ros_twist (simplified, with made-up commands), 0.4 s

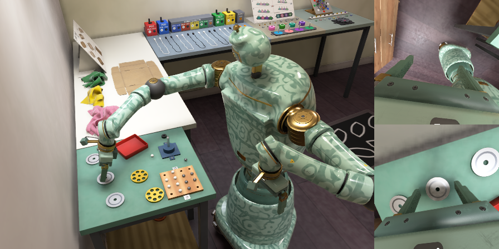R 730 -186 48, 30 -8 -95, -25 -97 0, 85. L 313 320 136, -9 0 -100, 0 -100 0, 110. Base. Camera 843 780 924, -38 -71 -59, -87 50 -4

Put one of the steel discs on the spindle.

right_twist: {linear: {x: -0.004, y: 0.002, z: -0.055}, angular: {x: -0.01, y: -0.02, z: -0.02}}
right_gripper: {position: 0.085}
left_twist: {linear: {x: 0.000, y: 0.000, z: 0.000}, angular: {x: 0.00, y: 0.00, z: 0.00}}
left_gripper: {position: 0.110}
cmd_vel: {linear: {x: 0.000, y: 0.000}, angular: {z: 0.000}}
